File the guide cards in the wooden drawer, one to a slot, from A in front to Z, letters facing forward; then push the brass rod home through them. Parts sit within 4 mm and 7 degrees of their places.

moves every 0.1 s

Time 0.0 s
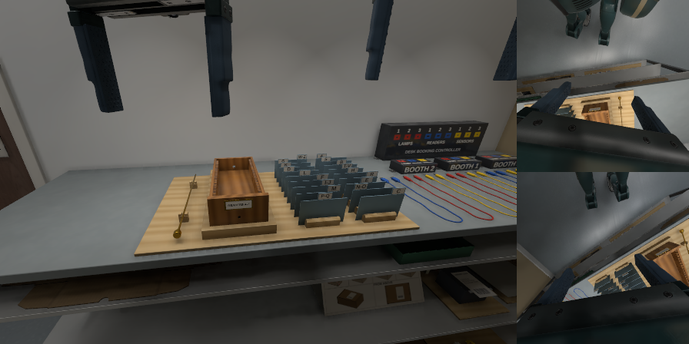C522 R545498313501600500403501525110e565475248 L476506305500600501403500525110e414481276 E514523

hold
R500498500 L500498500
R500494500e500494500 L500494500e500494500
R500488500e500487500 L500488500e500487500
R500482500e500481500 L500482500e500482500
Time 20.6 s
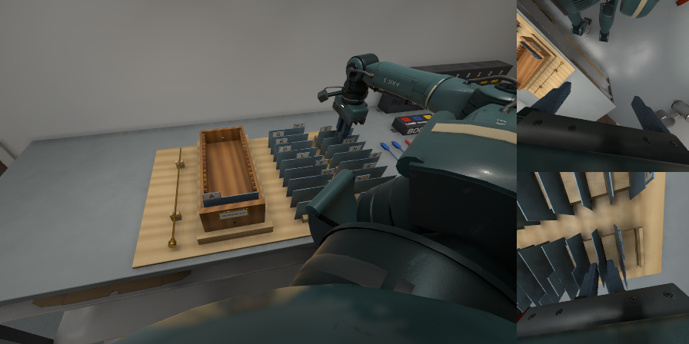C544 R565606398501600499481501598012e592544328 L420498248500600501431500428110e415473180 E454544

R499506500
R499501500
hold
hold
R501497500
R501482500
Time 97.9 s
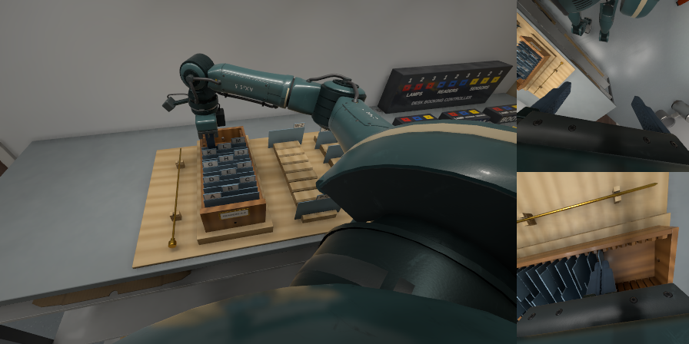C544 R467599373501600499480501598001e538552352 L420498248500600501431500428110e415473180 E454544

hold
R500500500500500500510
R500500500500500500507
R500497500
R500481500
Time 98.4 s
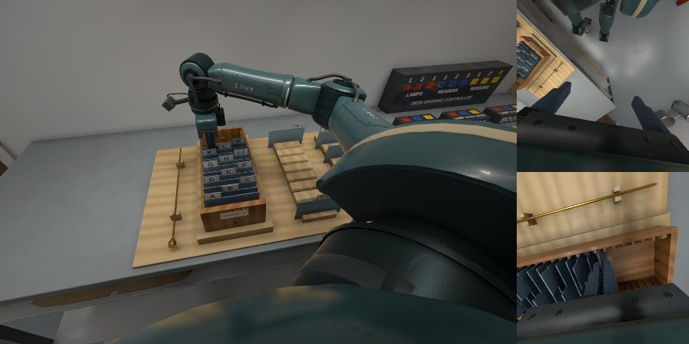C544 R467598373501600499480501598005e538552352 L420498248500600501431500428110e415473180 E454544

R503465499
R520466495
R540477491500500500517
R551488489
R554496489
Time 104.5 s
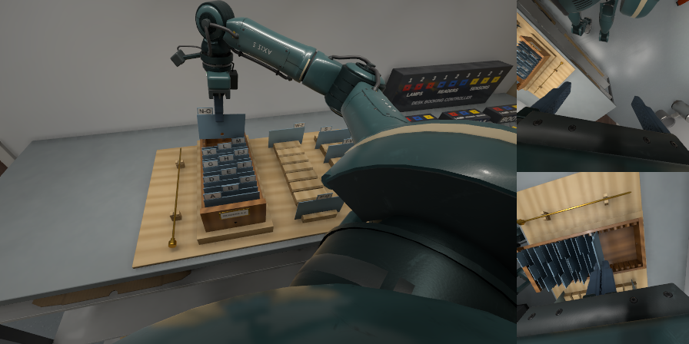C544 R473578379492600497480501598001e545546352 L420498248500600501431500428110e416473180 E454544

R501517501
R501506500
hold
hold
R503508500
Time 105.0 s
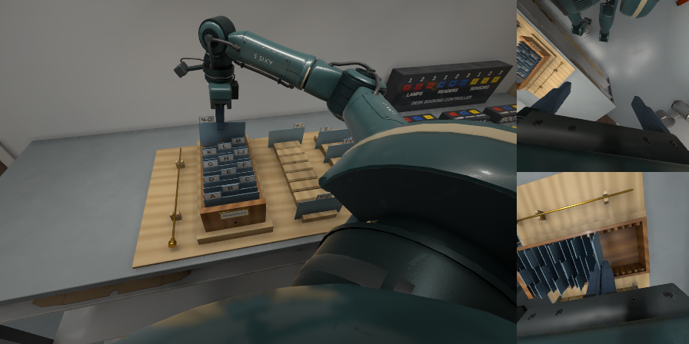C544 R473583379491600497480501598001e546547352 L420498248500600501431500428110e415473180 E454544

R505515501
R504517501
R500516500
R498520499501500496500
R496523499501500493500
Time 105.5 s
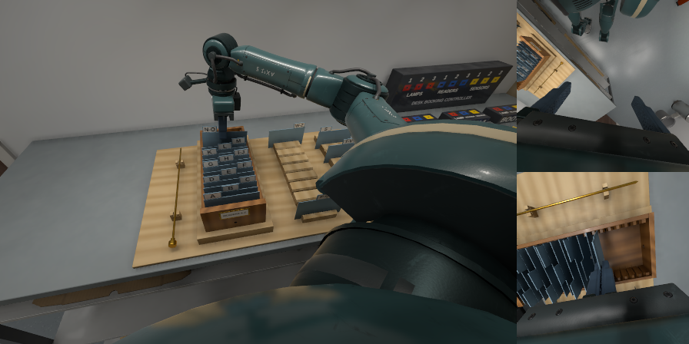C544 R474592379493600498479501598001e547550352 L420498248500600501431500428110e415473180 E454544

R497522499501500493500
R498516499501500495500
R499508499
R499502499500500499500
hold
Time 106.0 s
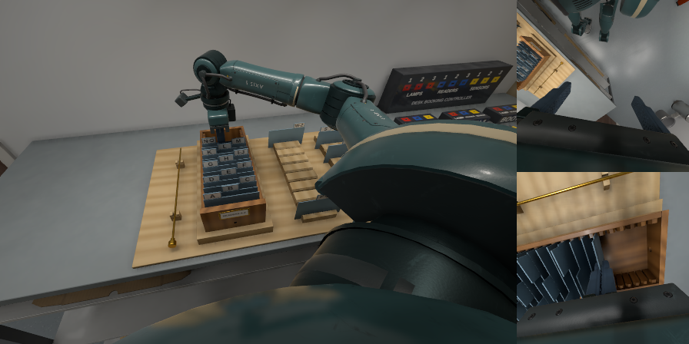C544 R473599379501600500480501598001e543552352 L420498248500600501431500428110e415473180 E454544

hold
R500500500500500500510
R500500500500500500507
hold
hold
R500497500
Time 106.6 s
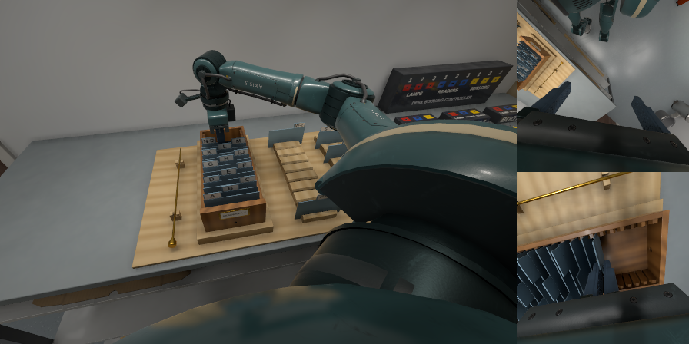C544 R473599379501600499480501598006e542552352 L420498248500600501431500428110e415473180 E454544

R500483500
R502468498500500500516
R514467489
R529475480
R539486474
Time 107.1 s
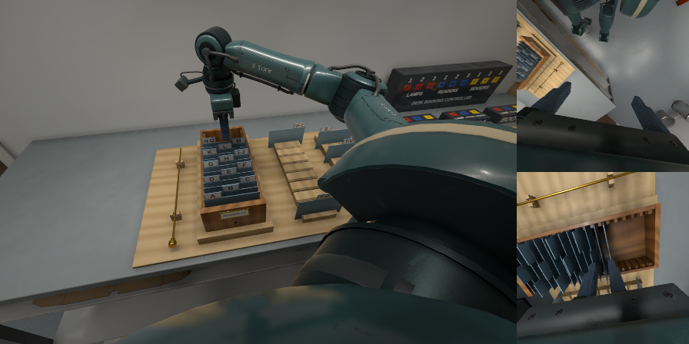C544 R479586374501600500480500598022e549548352 L420498248500600501431500428110e416473180 E454544

R542495471
R543500469
R543501469
R543500469
R544500469
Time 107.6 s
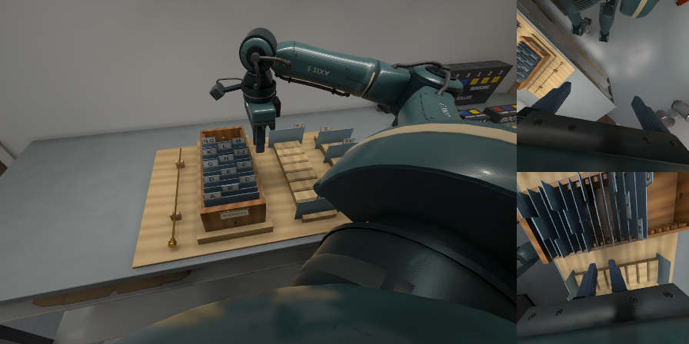C544 R502585358501600500480500598022e574543343 L420498248500600501431500428110e415473180 E454544

R544501469500500500500
R544501469
R543501469
R542504470e540475451
R541511471e533479449
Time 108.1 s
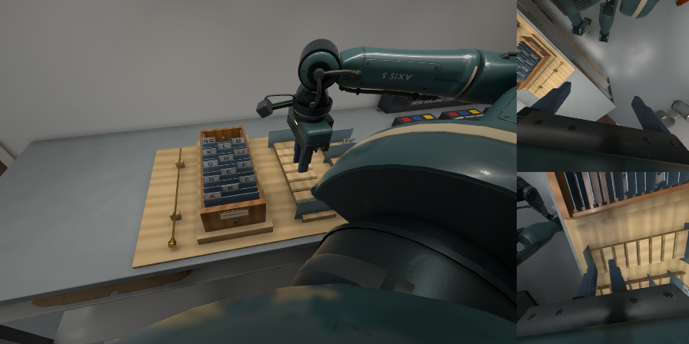C544 R526586342500600500480500598022e598529321 L420498248500600501431500428110e415473180 E454544

R538517474e526481450
R526522482e515486466
R513522491500501500500e505493485
R504515497
R501505500500500500500
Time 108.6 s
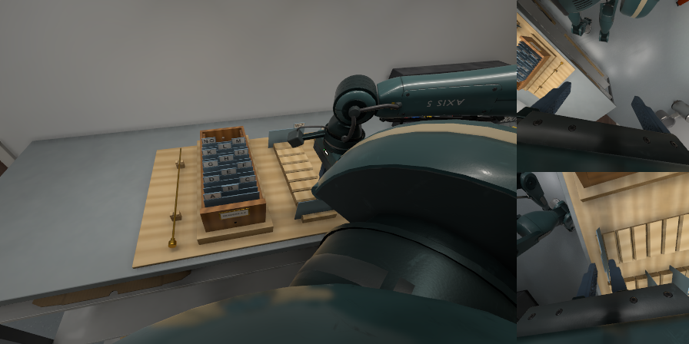C544 R537595333500600500481500598022e605523305 L420498248500600501431500428110e415473180 E454544

hold
hold
hold
hold
R500500501
hold
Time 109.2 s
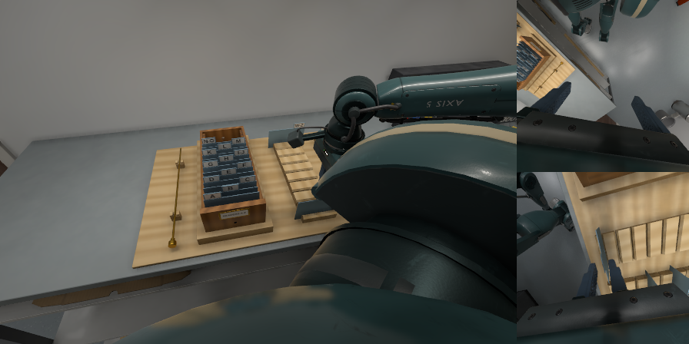C544 R537595334500600500481500598022e605523306 L420498248500600501431500428110e415473180 E454544

hold
hold
R499512502
R499523503499500500500
R499527502
R500524501500500500478
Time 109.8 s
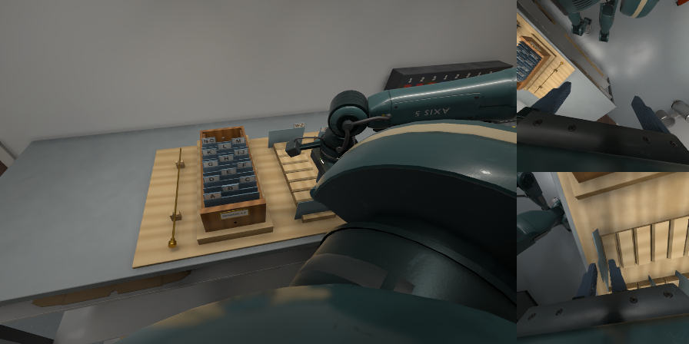C544 R537603334500600499481501598022e604524309 L420498248500600501431500428110e415473180 E454544

R500515500
R500506500
hold
hold
hold
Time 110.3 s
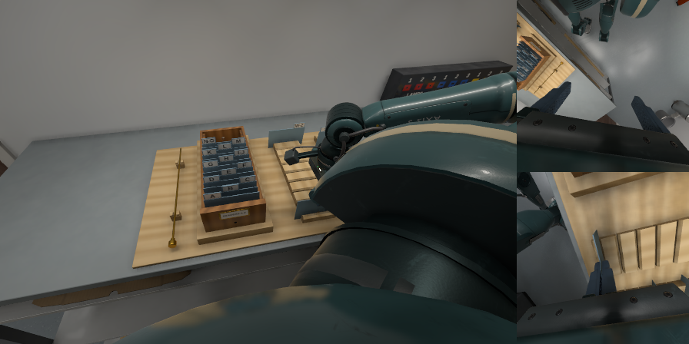C544 R537607335500600499481501598001e603524311 L420498248500600501431500428110e415473180 E454544

R500497500
R500482500
R500464500e505500487
R500452500e507501485
R500447500e504503489
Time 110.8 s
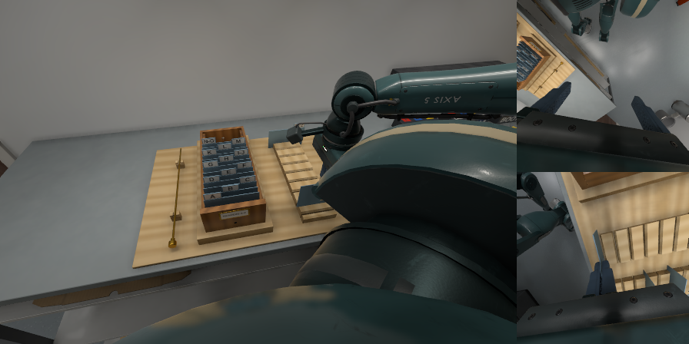C544 R537591335500600500481500598001e605524306 L420498248500600501431500428110e415473180 E454544

R497446503
R491449507
R479458516
R467470525499500501500
R459484532499500502500
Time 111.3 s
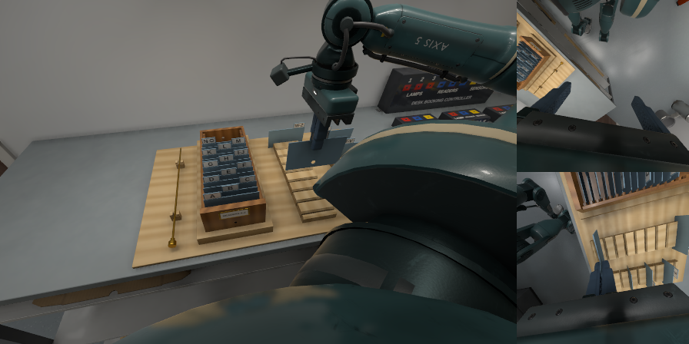C544 R526569343499600499480501598001e599528318 L420498248499600501431500428110e415473180 E454544

R456494534499500502500
R455499534499500502500
R455500534500500503500
R455501534500500503500e452519533
R456500535500500503500
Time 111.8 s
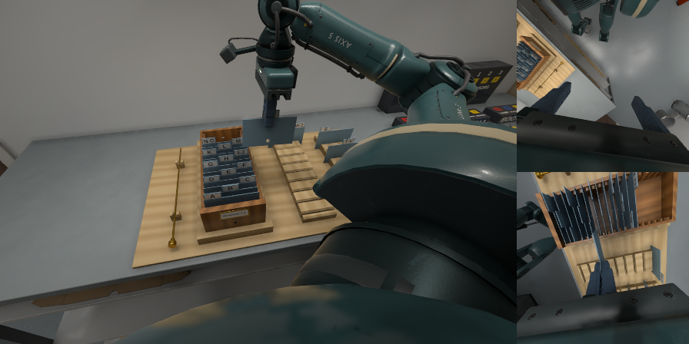C544 R502568361495600497480502598001e575542342 L420498248499600501431500428110e415473180 E454544

R455500535e452508523
R456501534500500502500e455502518
R455501535501500503500e458495514
R457504534501500503500e458495511
R464517529
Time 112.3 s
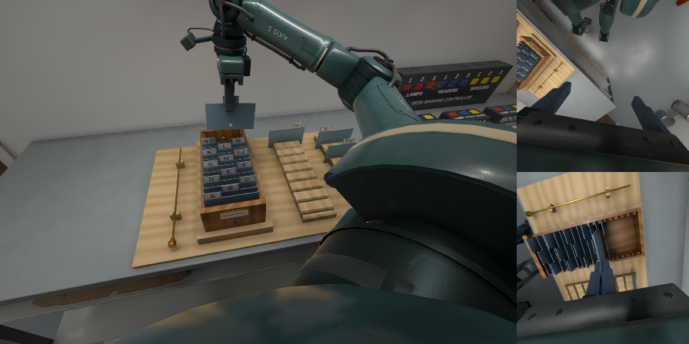C544 R479569379491600496480502598001e550542352 L420498248499600501431500428110e415473180 E454544

R473531522
R486535513
R496530505
R500518501
hold
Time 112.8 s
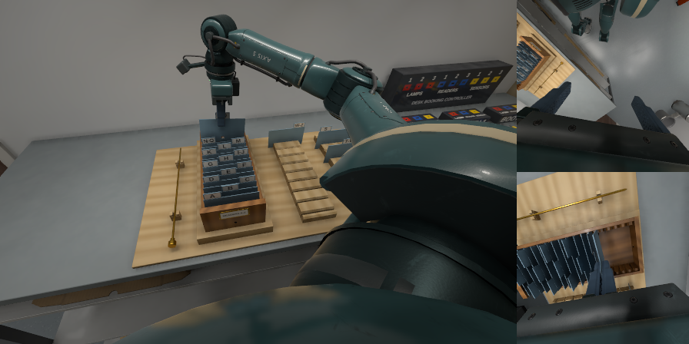C544 R473583383491600497480501598001e544547352 L420497248499600501431500428110e415473180 E454544

hold
R500500500
R501501500
R502508501
R503514501
R502516501
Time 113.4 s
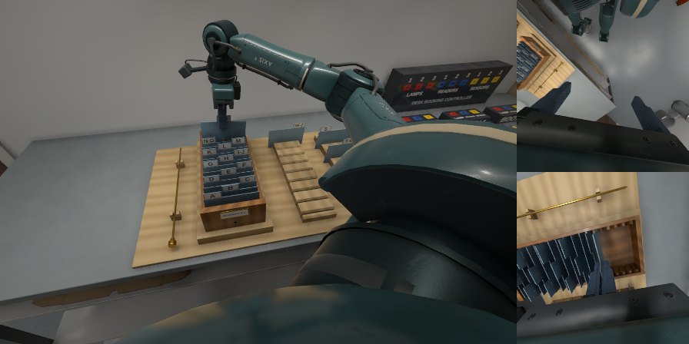C544 R474586384491600497480501598001e545548352 L420497248500600501431500428110e415473180 E454544

R500516500
R498520500501500496500
R497523499501500493500
R497521499501500493500
R497516499501500495500
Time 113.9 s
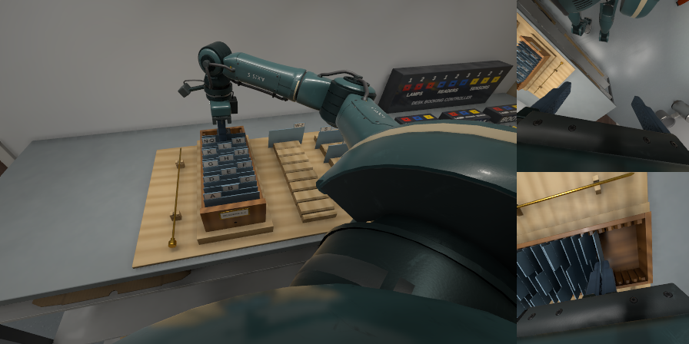C544 R473596383498600498480501598001e542551352 L420498248500600501431500428110e416473180 E454544

R498509499
hold
hold
hold
R500500500500500500510
R500500500500500500507
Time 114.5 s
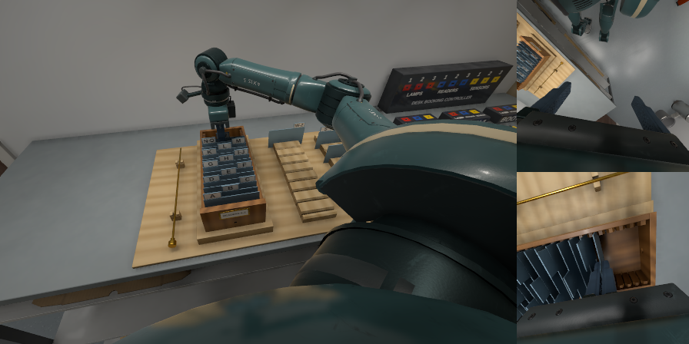C544 R473599383500600499480501598004e540552352 L420497248500600501431500428110e415473180 E454544

hold
hold
R500491500
R500474500
R510465499
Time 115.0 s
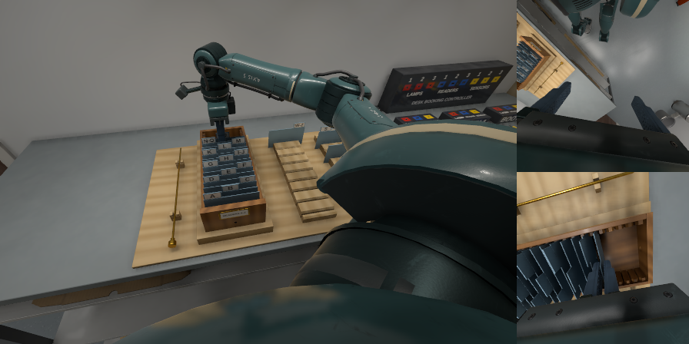C544 R473594383500600499480501598007e540550352 L420497248500600501431500428110e415473180 E454544

R528470495
R543481493500500500516
R550492492
R552498491
R552499490
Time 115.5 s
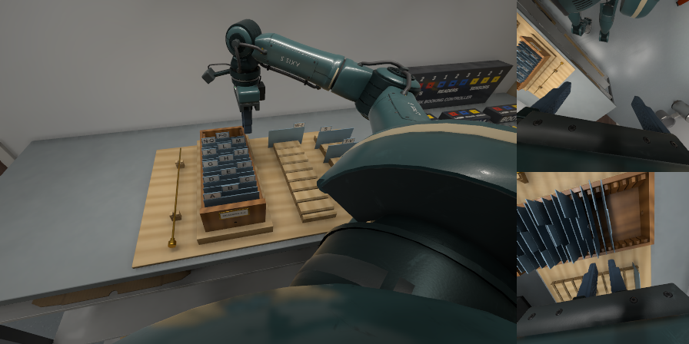C544 R494585380500600499480501598023e561545348 L420497248500600501431500428110e415473180 E454544

R552499491
R552500491500500499500
R553500491
R553500491500500500500
R553500491
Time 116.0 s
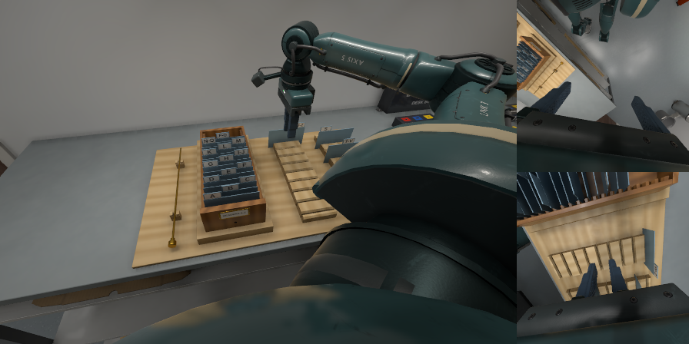C544 R523585375500600500480500598023e586537334 L420497248500600501431500428110e415473180 E454544

R552500491
R552500491
R552501491e526484462
R552507491501501499500e522488463
R549514492
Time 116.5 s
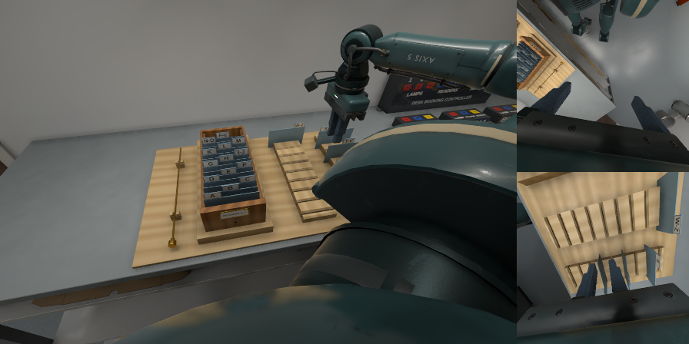C544 R552586370500600500481500598023e602527314 L420497248500600501431500428110e415473180 E454544

R539520494500500500500
R523524496
R509520498
R503509500
hold
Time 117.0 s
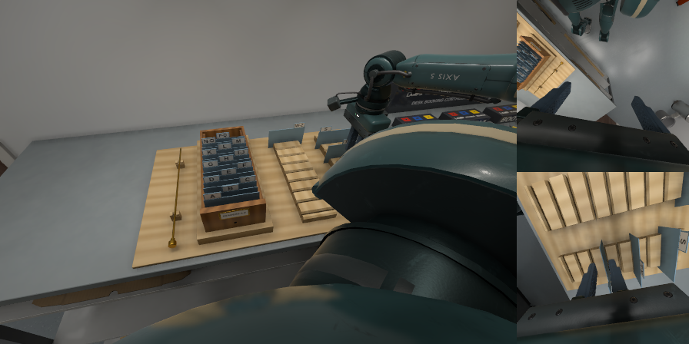C544 R563596368499600500481500598023e605525307 L420498248500600501431500428110e415473180 E454544

R500500500
hold
R500506501
R500516503499500500500
R500524503
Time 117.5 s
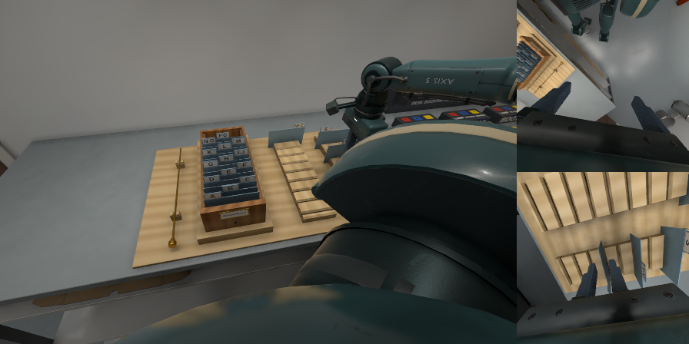C544 R563600368500600499481501598023e604525308 L420498248500600501431500428110e415473180 E454544

R500526502
R500521500500500499478
R500511500
R500503500500500500500
hold
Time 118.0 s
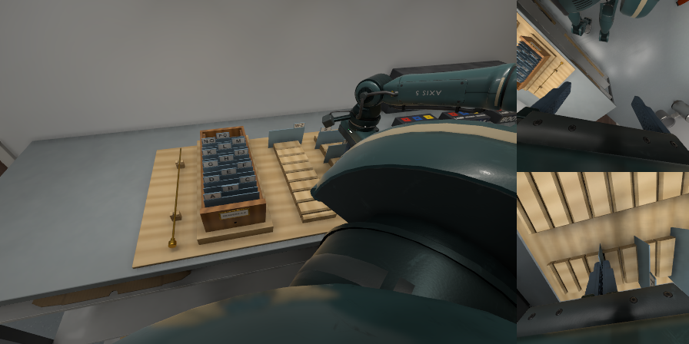C544 R563608368500600499481501598001e603526311 L420498248500600501431500428110e415473180 E454544

hold
hold
R500490500
R500473500e504500492
R500458500e505500490
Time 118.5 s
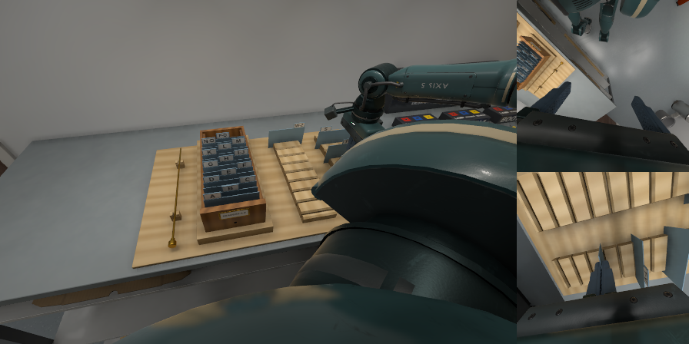C544 R563600369500600499481501598001e604526309 L420498248500600501431500428110e415473180 E454544

R500451500e504498491
R498448500e502498495
R495448501
R485453503
R470463505
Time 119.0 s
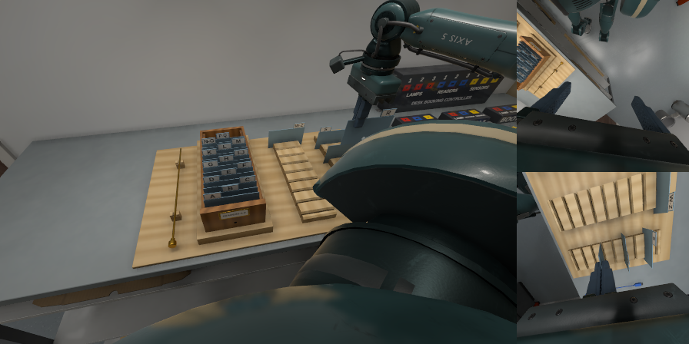C544 R559573369500600499481501598001e604525309 L420498248499600501431500428110e415473180 E454544

R458476508
R450488509499500501500
R447496509499500502500
R446500510500500503500
R446501510500500503500
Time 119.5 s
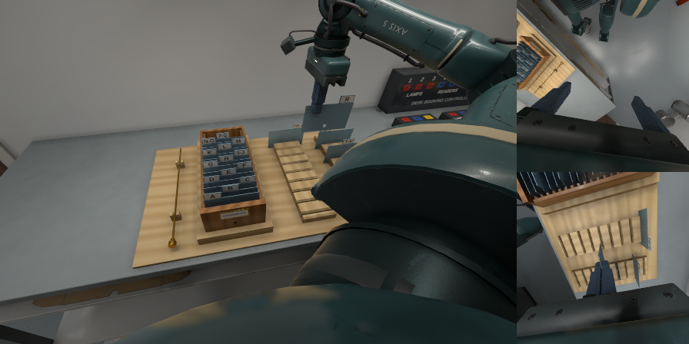C544 R531568374497600498480501598001e592533329 L420498248499600501431500428110e415473180 E454544

R447501510
R447501510500500502500
R446500509500500503500e456516529
R446500509e454512525
R447500510500500502500e455505521
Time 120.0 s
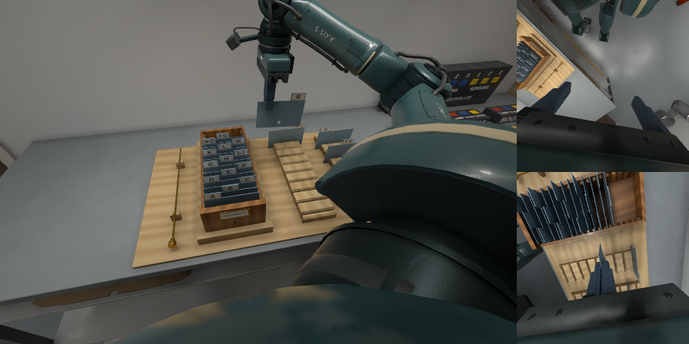C544 R502568379494600498480501598001e568543346 L420498248499600501431500428110e415473180 E454544

R447501510499500502500e456499517
R447500510500500502500e456494514
R447501509500500502500e455493511
R447502509500499502500e454493508
R452510509e460496504
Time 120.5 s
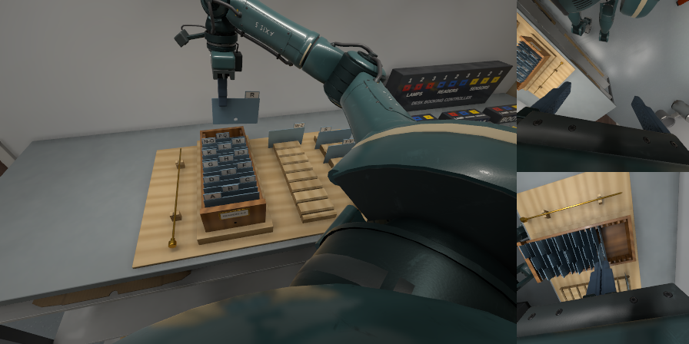C544 R474569384492600497480502598001e543540353 L420498248499600501431500428110e415473180 E454544

R463524507501500501500
R476533505
R490533503
R499522501
R501510499
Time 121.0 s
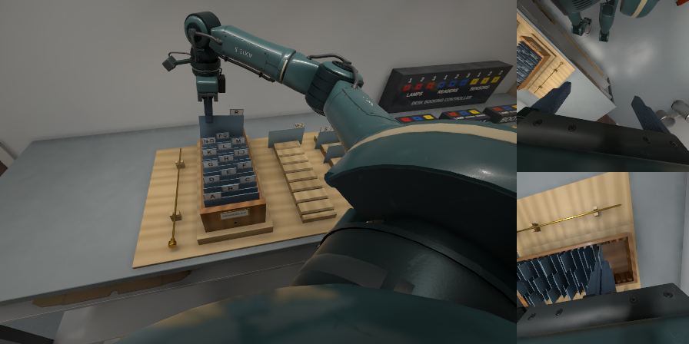C544 R465582386491600497480501598001e535544353 L420498248500600501431500428110e415473180 E454544

hold
hold
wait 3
R501500500
hold
hold
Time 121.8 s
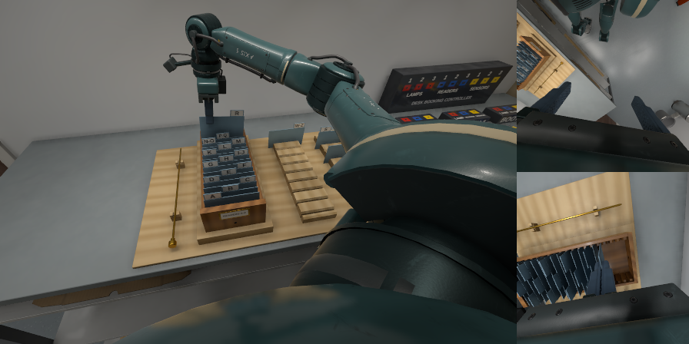C544 R465583386491600497480501598001e535545353 L420498248500600501431500428110e415473180 E454544

hold
R503507500
R505514501
R503516501
R500516500500500499500
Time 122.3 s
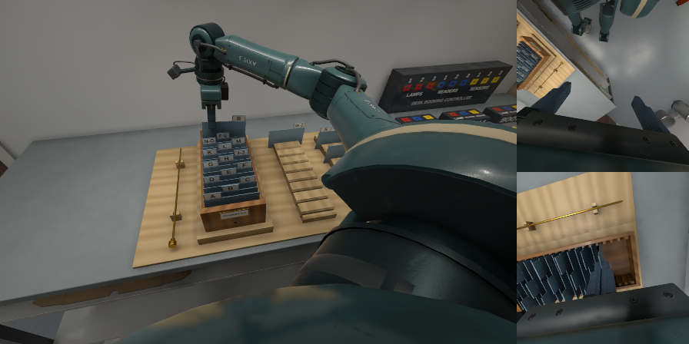C544 R466588386491600497480501598001e537547353 L420498248500600501431500428110e415473180 E454544

R498521499500500496500
R497526499501500493500
R497525499501500493500
R498519500501500495500
R499509500
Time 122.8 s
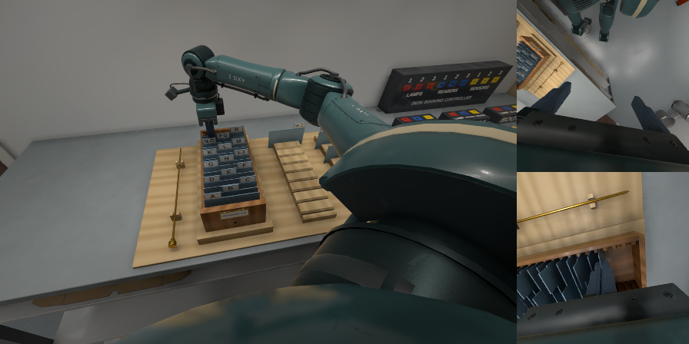C544 R465599386500600499480501598001e532550352 L420498248500600501431500428110e415473180 E454544

R500503500500500499500
hold
hold
R500500500500500500510
R500500500500500500507
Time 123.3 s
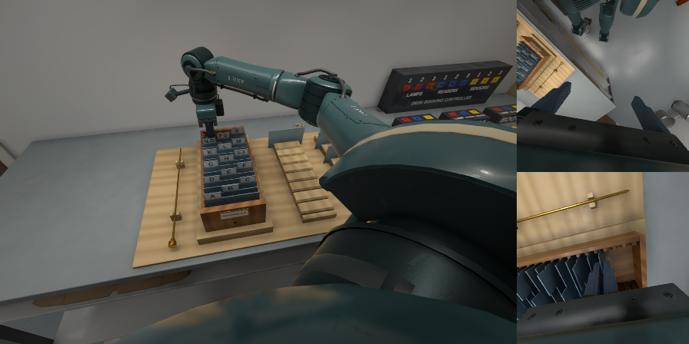C544 R465599386501600499480501598009e531550352 L420498248500600501431500428110e415473180 E454544

hold
hold
R500497500
R500483500
R503468500
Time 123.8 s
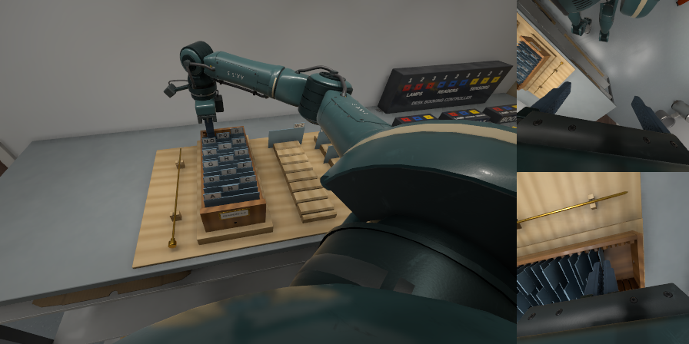C544 R465594386501600499480501598005e531549352 L420498248500600501431500428110e415473180 E454544

R517467503
R533475507500500500517
R545486510
R550494511
R551499510
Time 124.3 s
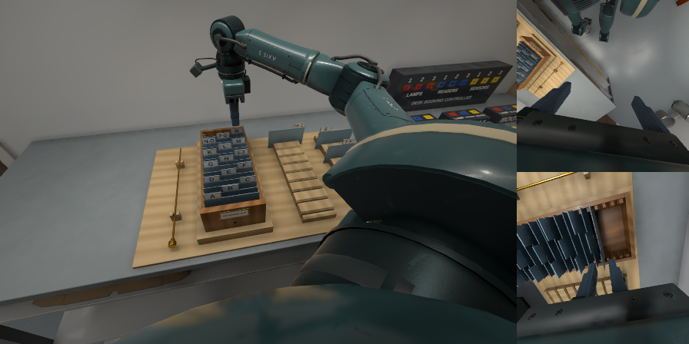C544 R485585390500600499480501598022e546544352 L420498248500600501431500428110e415473180 E454544

R551500510
R551500511501500500500
R550500511
R551500510
R551500510
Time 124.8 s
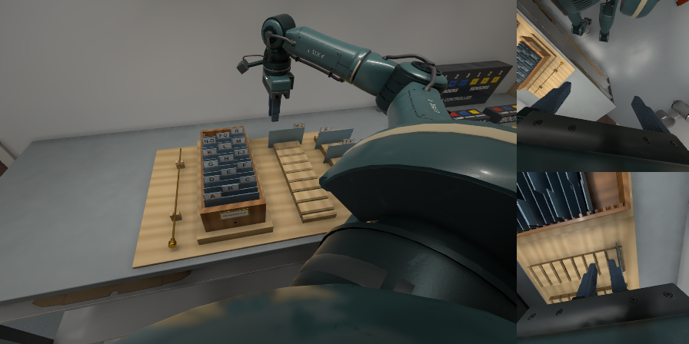C544 R513585396500600500480500598022e566543347 L420498248500600501431500428110e415473180 E454544

R551500511
R551500511
R551500511
R551500511
R551501510
